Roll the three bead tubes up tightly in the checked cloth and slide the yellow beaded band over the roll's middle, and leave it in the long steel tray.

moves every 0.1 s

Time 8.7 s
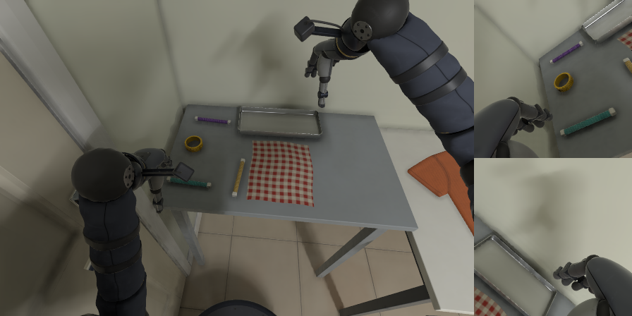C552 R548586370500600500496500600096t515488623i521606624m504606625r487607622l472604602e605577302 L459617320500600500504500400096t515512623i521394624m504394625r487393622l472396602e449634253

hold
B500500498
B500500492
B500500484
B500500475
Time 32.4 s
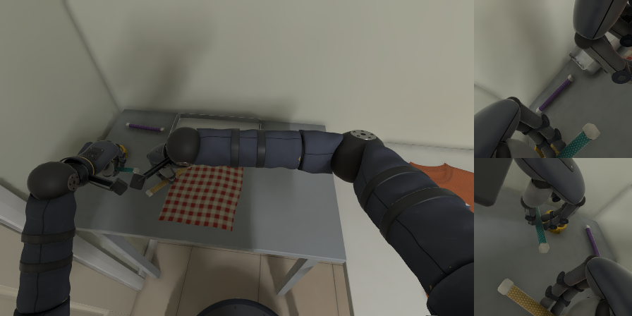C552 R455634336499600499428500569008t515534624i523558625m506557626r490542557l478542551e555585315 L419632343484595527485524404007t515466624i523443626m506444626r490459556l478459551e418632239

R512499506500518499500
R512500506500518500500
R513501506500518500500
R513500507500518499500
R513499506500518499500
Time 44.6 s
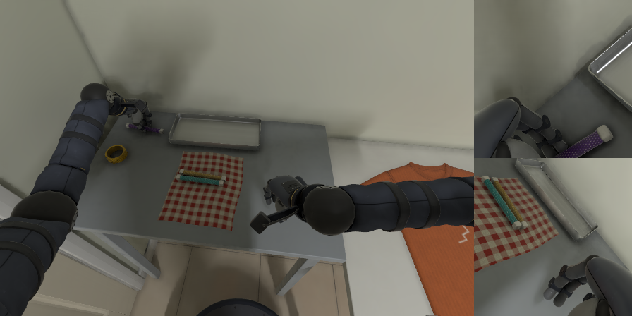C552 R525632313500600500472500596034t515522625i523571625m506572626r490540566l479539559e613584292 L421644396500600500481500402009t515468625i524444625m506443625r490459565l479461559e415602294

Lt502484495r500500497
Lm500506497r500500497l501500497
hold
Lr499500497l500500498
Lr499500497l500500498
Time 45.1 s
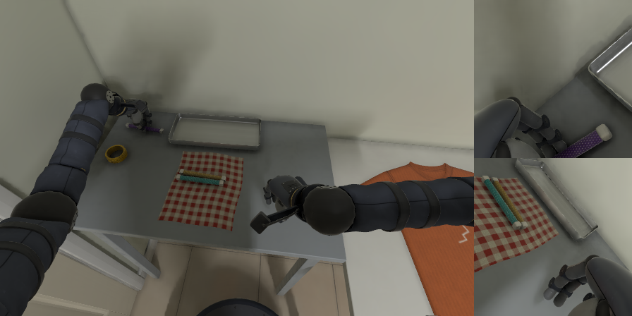C552 R525632313500600500472500596034t515522625i523571625m506572626r490540566l479539559e613584292 L421644396500600500481500402008t515467625i523444625m506443625r490460560l479461555e415602294

hold
Lr500499497l500499498
hold
hold
Lr500499499l500499499
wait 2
L500489499r500498499l500499499
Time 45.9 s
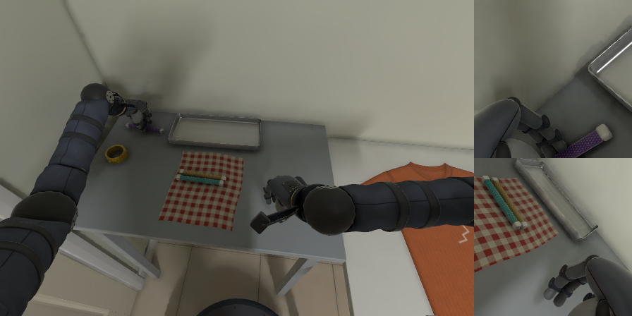C552 R525632313500600500472500596034t515522625i523571625m506572626r490540566l479539559e613584292 L422644396500600500481500402008t515467625i523444625m506443625r490458556l478459552e415602294

L502477497
L509474488503500500500
L519479477506499499500
L527488467507498498500
L531496463507499498500
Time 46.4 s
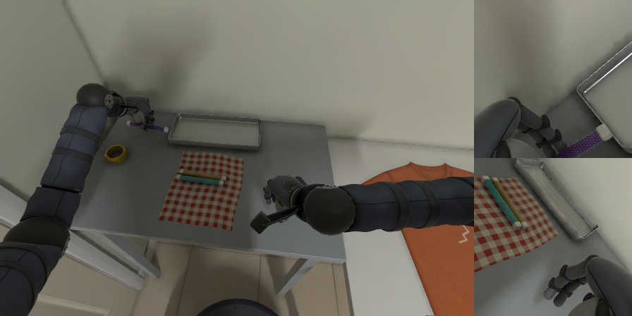C552 R525632313500600500472500596034t515522625i523571625m506572626r490540566l479539559e613584292 L431634385502600509483509402008t515467625i523444626m506443625r490457556l478458551e411610284

L532500462508499498500
L532501462508498498500
L532501461508498498500
L533500462508499498500
L533500462508499498500
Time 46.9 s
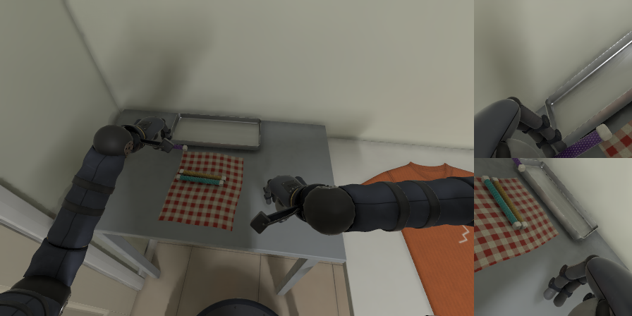C552 R525632313500600500472500596034t515522625i523571625m506572626r490540566l479539559e613584292 L449633364504597525486525404008t515467625i523444626m506443625r490457556l478458551e413624264

L532501462508499498500
L532501462508499498500
L532501462508498498500
L532500463508498498500
L531503464508499498500
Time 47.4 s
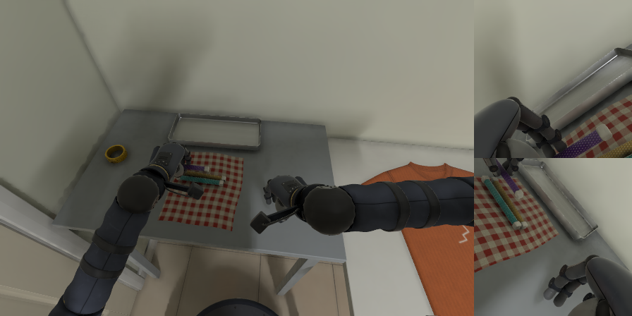C552 R525632313500600500472500596034t515522625i523571625m506572626r490540566l479539559e613584292 L466633344507591541491541409008t515467625i523444626m506443625r490457556l478458551e422633242

L526513469507499498500
L520522477505499499500
L511521487
L503516496
L500509500
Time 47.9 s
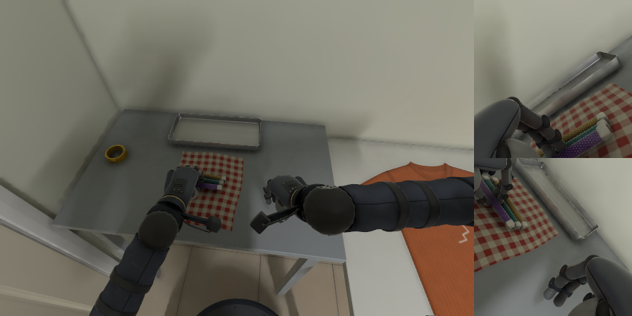C552 R525632313500600500472500596034t515522625i523571625m506572626r490540566l479539559e613584292 L473642336507589546492546412008t515467625i523444626m506443625r490457556l478458551e430634225

hold
hold
hold
Lt501489497i499504499m500503499r499501502l500501501
Lt500497499i500497500m500497500r500501504l501502505
Lt500503500i500493500m500494500r500503508l501502507
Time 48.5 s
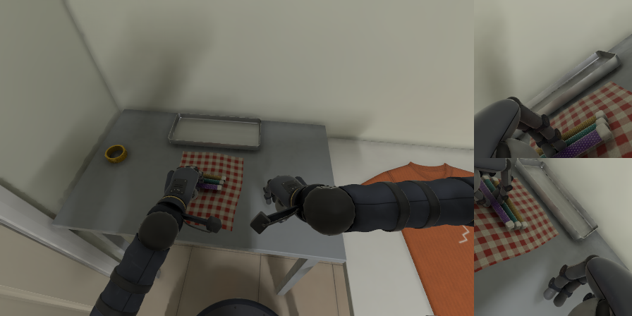C552 R525632313500600500472500596034t515522625i523571625m506572626r490540566l479539559e613584292 L473643336507589546492546412011t515467624i524441626m506441625r490458559l478460554e430634225

Lt500504500i500493500m500494500r500501505l501501506
Lt500504500i500495499
Lt500504500i500498500r500500502l500500502
hold
Li500501500r500500502
Lt500503501i500501500r500500502
hold
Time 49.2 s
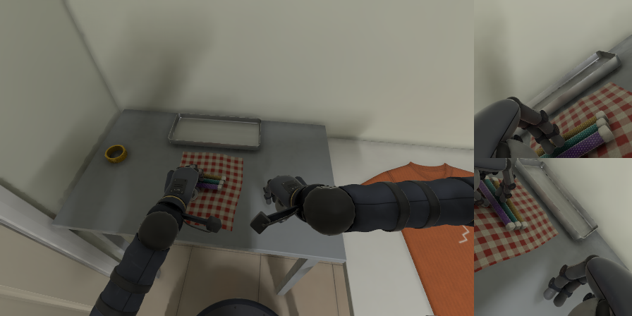C552 R525632313500600500472500596034t515522625i523571625m506572626r490540566l479539559e613584292 L473642336507589546492546412019t515470624i524436626m507436625r490460566l478461559e430634225

Lr500501501
hold
L500499500
L499494497t500504501
L498487495
L496483499497503501500t500499500e485498514
L494482506494507502500
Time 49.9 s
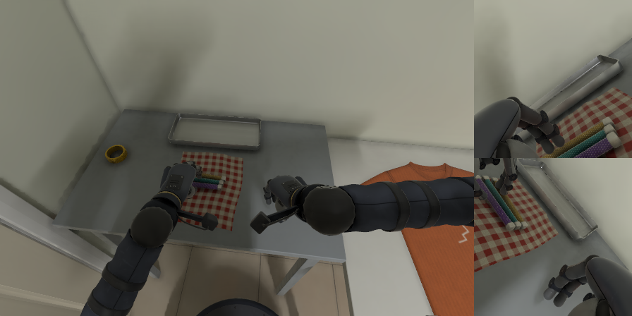C552 R525632313500600500472500596034t515522625i523571625m506572626r490540566l479539559e613584292 L472637336508590543489544411021t515472625i524436626m507436625r490460566l478461559e427634228

L492489517491510504500
R499500502 L491497527489511505500
R495501511 L491500530488512505500
R489502522 L492500530488513505500
R483502531 L491501530489513505500
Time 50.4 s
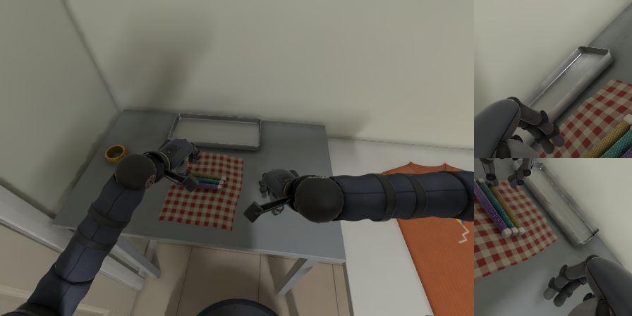C552 R521633320500600500472500596034t515522625i523571625m506572626r490540566l479539559e611584294 L468636349506597522465523409020t515471625i524436626m507436625r490460566l478461559e414628254

R480502538 L491501530489512504500
R479503541e479498519 L491501530488512504500
R479503540 L492500529489512505500
R479503540 L494499523491510504500
R479502540 L496499516494507502500
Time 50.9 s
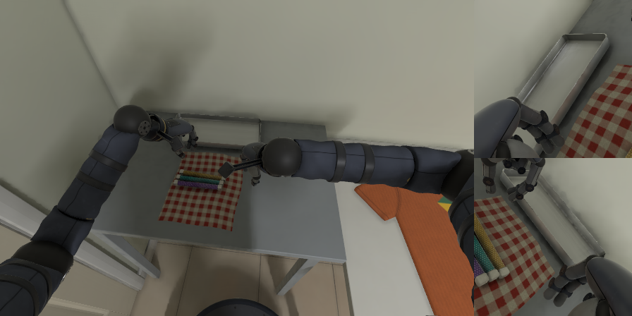C552 R510635342500600499472501596034t515522625i523571625m506572626r490540566l479539559e598584304 L463636363501600501445501416020t515471625i524436626m507436625r490460566l478461559e412616276

R478502540 L498500508497503501500
R479502538e475497514 L500500502
R484502530e480496511
R489501521
R495501510
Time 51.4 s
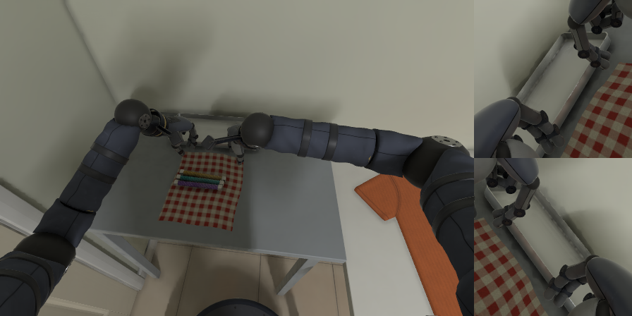C552 R501636358500600499472501596034t515522625i523571625m506572626r490540566l479539559e586583310 L463636364500600500444500417020t515471625i524436626m507436625r490460566l478461559e413615279

R499500503
hold
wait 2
Lt500503500i500494501m499504497
Lt500516502i498480503m499515485
Lt500529501i496469501m499520468
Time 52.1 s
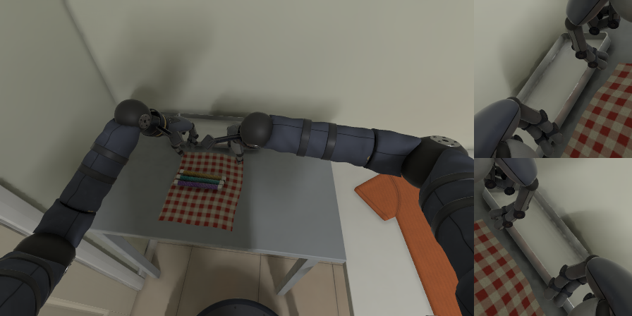C552 R501636358500600500472500596034t515522625i523571625m506572626r490540566l479539559e585583311 L463636364500600500444500417026t515476626i523428627m506442620r490460566l478461559e413615279

Lt500534498i493468497m500513461
Lt500526496i494478495m501505467
Li496489497m501500483
Lm500501492
hold
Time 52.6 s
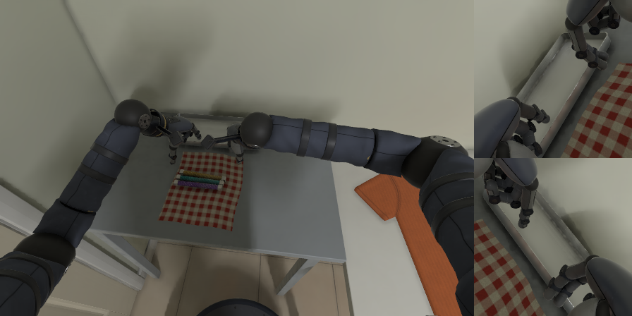C552 R501636358500600500472500596034t515522625i523571625m506572626r490540566l479539559e585583311 L463636364500600500444500417071t515511623i516394624m506456576r490460566l478461559e413615279

hold
Rt500499500i500502501m500499499
Rt500493501i499509502m500493497
Rt500481502i496519502m499478480
Rt501475500i496528499m499475463
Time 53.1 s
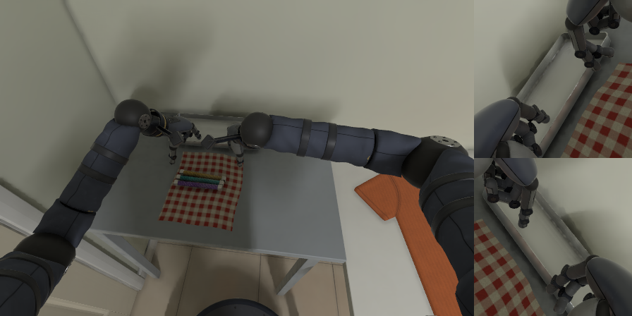C552 R501636358500600500472500596046t515509627i521586628m505555613r490540566l479539559e585583311 L463636364500600500444500417071t515512623i516394624m506457574r490460566l478461559e413615279

Rt500474497i495524496m500482458
Ri495514496m501494471
Rm501498489
Rm501500495
hold
